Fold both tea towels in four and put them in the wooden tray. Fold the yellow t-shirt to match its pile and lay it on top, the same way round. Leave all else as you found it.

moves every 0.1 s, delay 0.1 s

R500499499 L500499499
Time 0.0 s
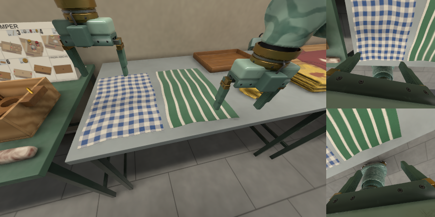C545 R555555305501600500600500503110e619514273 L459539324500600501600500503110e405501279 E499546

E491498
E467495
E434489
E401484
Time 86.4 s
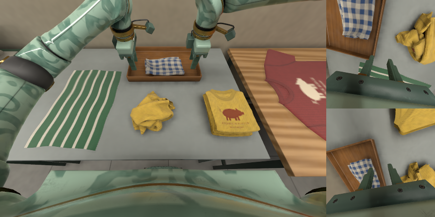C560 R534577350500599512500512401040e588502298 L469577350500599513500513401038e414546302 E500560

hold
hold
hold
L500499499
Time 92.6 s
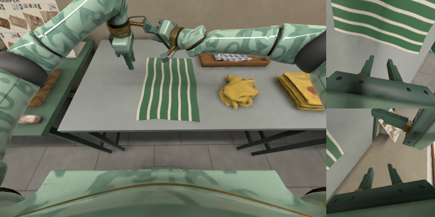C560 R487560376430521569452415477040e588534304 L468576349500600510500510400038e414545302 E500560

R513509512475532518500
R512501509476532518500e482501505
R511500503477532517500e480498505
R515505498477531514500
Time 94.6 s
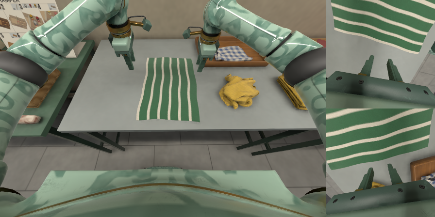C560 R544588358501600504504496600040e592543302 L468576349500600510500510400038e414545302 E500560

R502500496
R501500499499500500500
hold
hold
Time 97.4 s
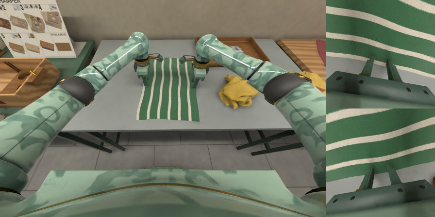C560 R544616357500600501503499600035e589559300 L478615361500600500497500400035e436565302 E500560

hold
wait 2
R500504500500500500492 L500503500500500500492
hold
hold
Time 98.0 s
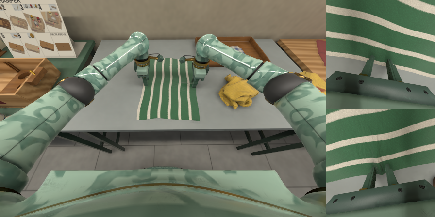C560 R544616357500600501503499600027e589559300 L478615361500600500497500400027e436565301 E500560

hold
R500504500500500500490 L500503500500500500490
hold
hold
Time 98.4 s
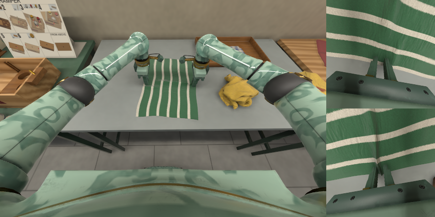C560 R544616357500600501503499600017e589559300 L478615361500600501497501400018e436565301 E500560

hold
R500504500500500500493 L500503500499500500492
hold
R501504499500500500497 L499503500
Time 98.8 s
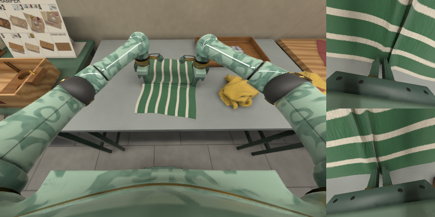C560 R544616357500600501503499600010e589559300 L478615361500600500497500400010e436564302 E500560

hold
R501504500499500500495 L499503500500500500495
L499503500500500500495
hold
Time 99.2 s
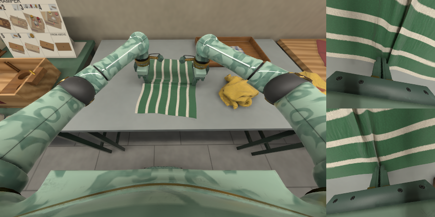C560 R544616357500600500503500600002e589559300 L478615361501600500497500400003e436564302 E500560

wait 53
R501496500 L499495500
R501487500 L499486500
R501475500 L499475500
R500467499 L499469499
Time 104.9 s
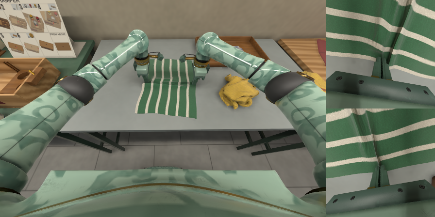C560 R544612356500600500503500600002e590556300 L478611360500600500497500400002e435562302 E500560

R500465499501500500500 L499466499
R501466500502500500500 L499467500501500501500
R501467502504499499500 L499467502505500501500
R500467504507499499500 L499468504508499500500
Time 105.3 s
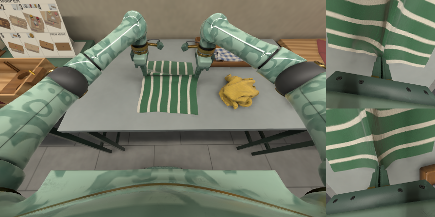C560 R544599356499600502503498600002e592550301 L478598361500600501497501400002e433557304 E500560

R499466507509499500500 L499468505509499500500
R500467509509499500500 L499467507509499500500e494490502
R500467511509499499500 L499467509509499500500
R499467512510499499500 L498468510509499500500
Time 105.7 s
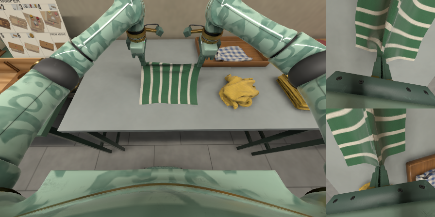C560 R544582360500599516502484599002e594541301 L477582363500599516498516401002e429550305 E500560

R498467513510499500500 L498467511510499500500
R499467515510499500500 L498467512510499500500
R499467517510499500500 L498467514509499500500
R498469517509499499500 L498469514509499500500
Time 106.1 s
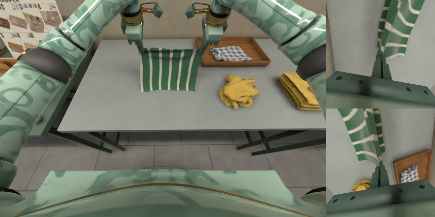C560 R543568366500595530500470595002e593535302 L477567369500595530500530405002e429543306 E500560

R498475513507500499500 L498475511507499500500
R499484508505500500500 L498484506505500500500
R500492504 L499492503503500500500
hold
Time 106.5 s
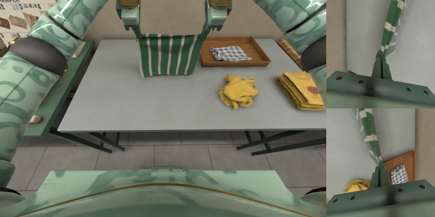C560 R542558371500592538499462592002e592532303 L476558373500592539500539408002e429540307 E500560

R500499500501500500500
hold
hold
hold
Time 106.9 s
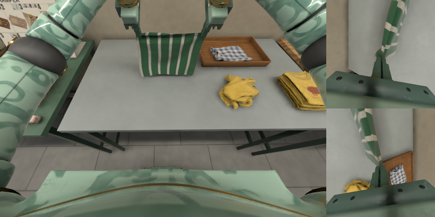C560 R542558372499592539499461592002e592532303 L476558373500592539501539408002e429540306 E500560

hold
hold
hold
hold
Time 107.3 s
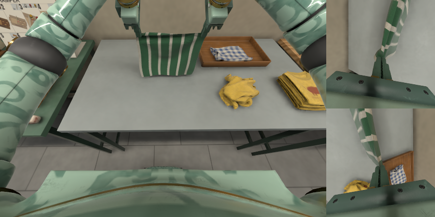C560 R542558372499592539499461592002e592532303 L476558373500592539501539408002e429540306 E500560

hold
hold
hold
hold
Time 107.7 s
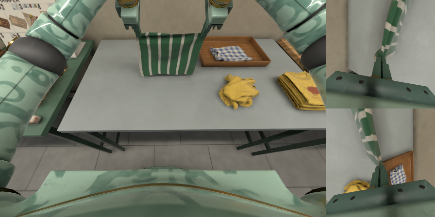C560 R542558372499592539499461592002e592532303 L476558373500592539501539408002e429540306 E500560

hold
hold
hold
hold
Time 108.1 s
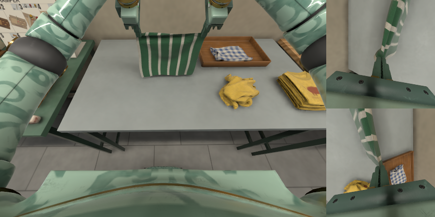C560 R542558372499592539499461592002e592532303 L476558373500592539501539408002e429540306 E500560

hold
hold
hold
hold
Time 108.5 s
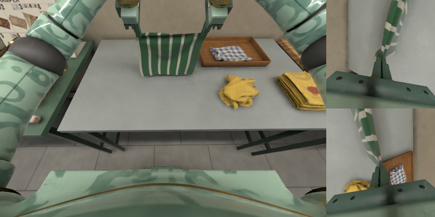C560 R542558372499592539499461592002e592532303 L476558373500592539501539408002e429540306 E500560

hold
hold
hold
hold
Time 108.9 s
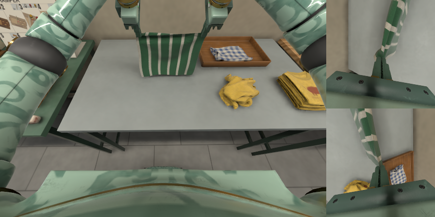C560 R542558372499592539499461592002e592532303 L476558373500592539501539408002e429540306 E500560

hold
hold
R500505495501500499500 L500505495501500500500
R500511490503500499500 L500511490502500500500
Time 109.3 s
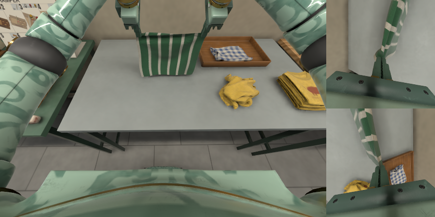C560 R542559371500592540499460592002e592533303 L476559372500592539501539408002e428541306 E500560

R501517486504500500500 L500517485504500500500
R501519482504500500500 L500519482505500501500
R501519479505500500500 L500519479505500501500e485521492
R500518478505500500500 L500518477504500500500e485520491
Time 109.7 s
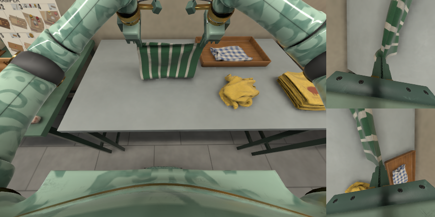C560 R542566365500589545499455589002e598538300 L476566366500589545500545411002e423547304 E500560

R500517476505500500500 L499517475504500500500e484517491
R500516476505500500500 L499516475505500500500e485516491
R500517477504500500500 L500517476505500500500
R501517477504500500500 L500517477504500500500
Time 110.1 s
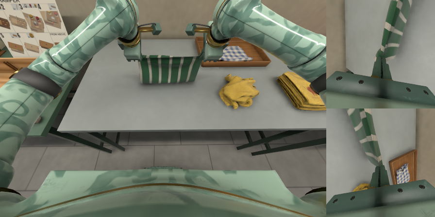C560 R542574355499585552499448585002e605543295 L476573356500585552500552415002e417555300 E500560

R501518477504500499500 L500518477503500500500
R500519478504500499500 L500518477504500500500
R500519479504500500500 L499519478504500501500
R500519478504500500500e507517489 L500520478504500501500
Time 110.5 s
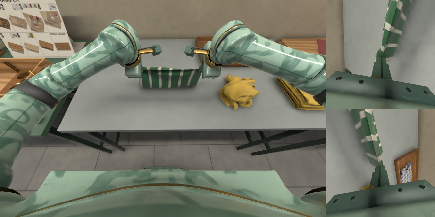C560 R543583344499582558499442582002e611550290 L476583345500581558500558419002e411563295 E500560

R500519478505500500500 L500520478504499500500
R500519479505500500500 L500519479504499500500
R500520479504500499500 L500519479503500500500
R501521480504500499500 L499520479503500500500
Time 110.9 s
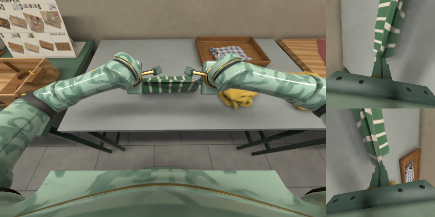C560 R542591335499578563499437578002e613556286 L476591337500578563501563422002e409568291 E500560

R501521480504500500500 L499521479504500500500
R500521480504500500500 L500520480504500500500
R500521479504500500500 L500521480504500500500
R500521480504500500500 L500521480504500500500
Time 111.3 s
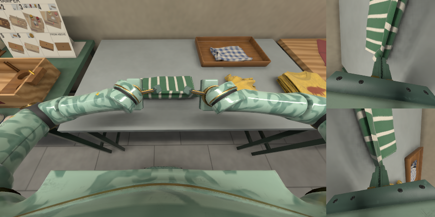C560 R543600327499574567499433574002e615562281 L476600328500574567501567426002e406575285 E500560

R500521480504500499500 L500521480504500501500
R501521481504500499500 L500521481503500501500
R500516485503500500500 L500516485502500500500
R500510490 L500510490
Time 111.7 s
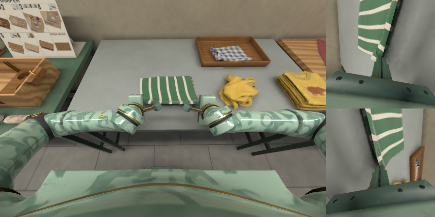C560 R543610318499570572499428570002e615571274 L477610319500570571500571430002e405582278 E500560

R500505495 L499505495501500500500
hold
hold
hold
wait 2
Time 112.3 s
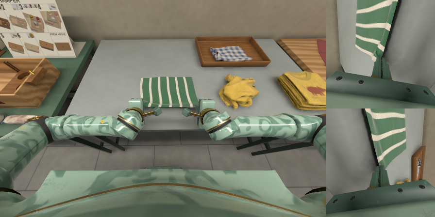C560 R543611317499570572499428570002e615572274 L476611318500570572500572430002e405583277 E500560

hold
L499500500
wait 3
R501499500501500500510 L500499500500500500509
R501499500501500500509
hold
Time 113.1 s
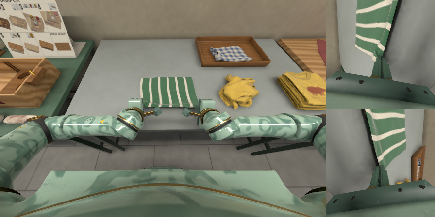C560 R543611317499570572499428570005e616571273 L476611318500570572500572430012e405583277 E500560

hold
R499500500500500500511 L500500500500500500511
L500499500
R500499500
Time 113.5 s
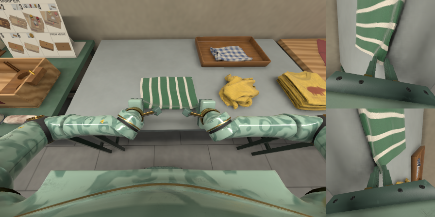C560 R543611317499569572499428569022e615572274 L476611318500570572500572430022e405583277 E500560

hold
hold
hold
hold
R502496495496500500503 L499496495497500500503
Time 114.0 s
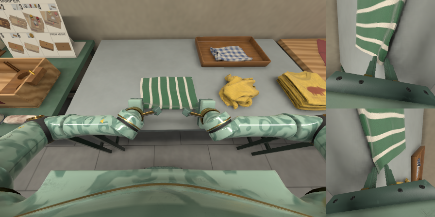C560 R543611317499569572499428569022e616571274 L476611318500570572500572430022e405583277 E500560

R503491490493500500508 L497491490493500500508
R502487490490501500500e502489508 L496488490489500500500
R501486493486501500509 L496486493487499500509
R501485496485500500500 L498485496486499500500
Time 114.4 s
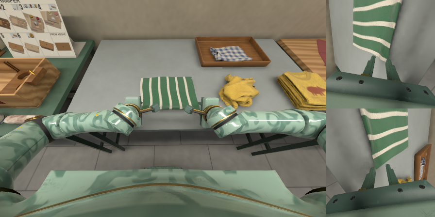C560 R544607313500578563500437578039e616569275 L475607315500578563501563422039e405583277 E500560

R501485498485500500508 L499485498485500501509
R500485500486500500500 L499486500485501501500
R499485503486500500509 L499486502485500500509e499472521
R499486506485500500500 L500487505485500500500e500471520
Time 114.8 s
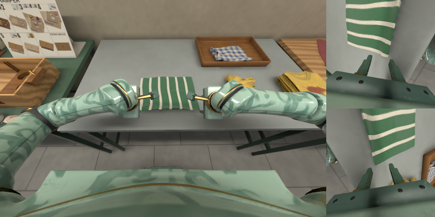C560 R544601313500590545499455590056e616561280 L474601315500590544500544410057e407577284 E500560

R500487508485500500504 L501487508486500500503e502476517
R500490508489501500500 L502490508489500500500e504485511
R500494506493500501500 L502494507493500500500e504491507
R500497503497500501500 L501497503497500500500
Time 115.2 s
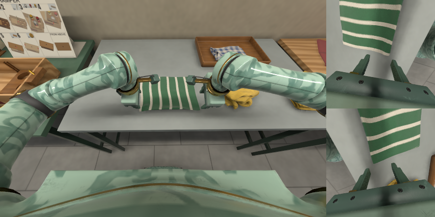C560 R544596316500596527499473596060e614554286 L475596318500596526501526404060e407567291 E500560

R500499501499500500500 L500499500
R500499500
hold
R500500500 L500499500500499500500
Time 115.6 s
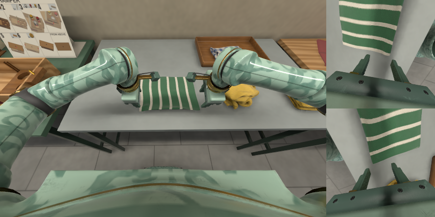C560 R544596317500597525499475597060e614553286 L475596319500597525501525403060e408566292 E500560

R498500506499497499500 L502499500499496499500
R496500514498492499500 L504500499498492499500
R494500521497488498500 L505500499497488498500
R492500525497486498500 L506500499496485498500
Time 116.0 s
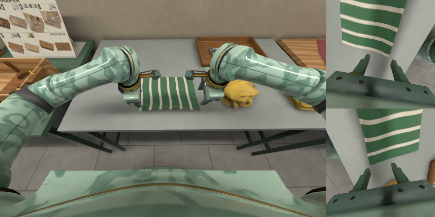C560 R542596323499598522488478597060e611554288 L476596319499598522512522403060e409564294 E500560

R491500527497484498500 L507500500496484498500
R491501526497484498500 L509501499496484498500
R490501525496484498500 L510501499497484497500e509497505
R490501524496484497503 L509501499497484497503e508498505
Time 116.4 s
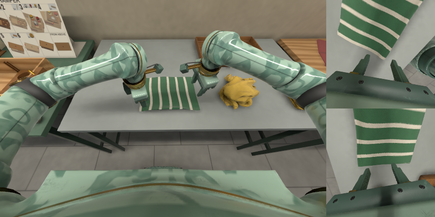C560 R538597334498599515464485592060e603555294 L480596319498599516536516408060e412560297 E500560

R490501522497484497500 L509501499496484498500e508497505
R489502521497484498500 L510501500496484498500
R489502520497485498500 L511501500496484497500
R488502518497485498500 L511501499496484497500
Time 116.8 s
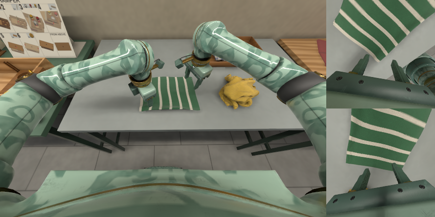C560 R534597343498599510445491583063e596556298 L484597319498599511556510418063e415559299 E500560

R487501516497484498500 L511501499497484498500
R487502514497484498500 L511502499497484498500
R487503513498484498500 L512502500498484498500
R486503512500484499500 L512503501499484499500
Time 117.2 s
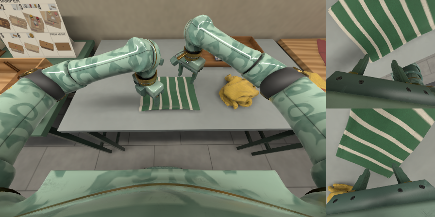C560 R528599350500600504427497568063e585556302 L489598318500600505575504434063e419557301 E500560

R485504512500483500500 L512504500499484500500e512501503
R485506511499483500500 L513504500499484499500
R485506511500483499500 L514506501499484499500
R485507511500484499500 L514507501499484500500
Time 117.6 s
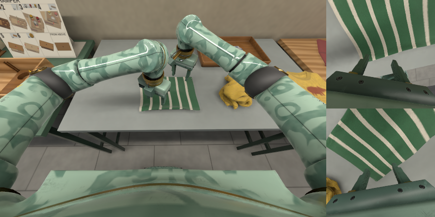C560 R521601356500600503410499544063e572557304 L496600319500600503590502457063e426557302 E500560

R485508510499484500500 L514508500499484500500
R484508509499483500500 L515509500499484499500
R483509509500483500500 L515510501500484499500
R483509508500484500500 L515510501500484500500
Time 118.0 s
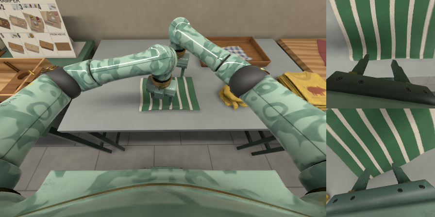C560 R515605360500600501403500522063e563557305 L501604319499600501598501478063e430557303 E500560

R483510507500483500500 L516510500499484500500e516507499
R484509506500484500500 L516510501499485499500
R487507504500488500500 L512508500500488499500
R491504502500492500500 L508505500500492500500
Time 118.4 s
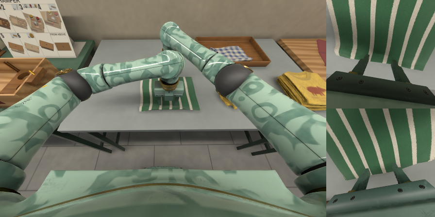C560 R508610363500600500400500499063e551555304 L508609320500600500600500502063e437559303 E500560

R496502500501496500500 L504502500
hold
R500500500500500500500
hold
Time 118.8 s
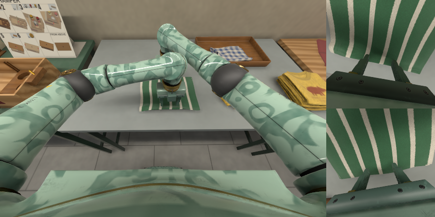C560 R506611363500600500400500493063e547555304 L509610320499600500600501506063e439560303 E500560

hold
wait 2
L501500499
hold
L500499499
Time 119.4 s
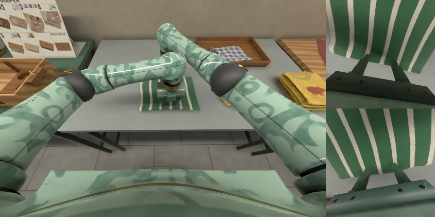C560 R506611364500600500400500493063e547554304 L510610320500600500600500506063e440560303 E500560

hold
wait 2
R500502500 L500503499
R500506500 L500508499
R499511500 L500512500
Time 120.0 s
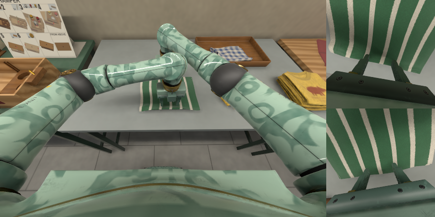C560 R506611364500600500400500493063e547554304 L509610320500600500600500506063e439560303 E500560

R498513500 L501513500
R499510499 L500511500
R500506500 L500508499
R500506500
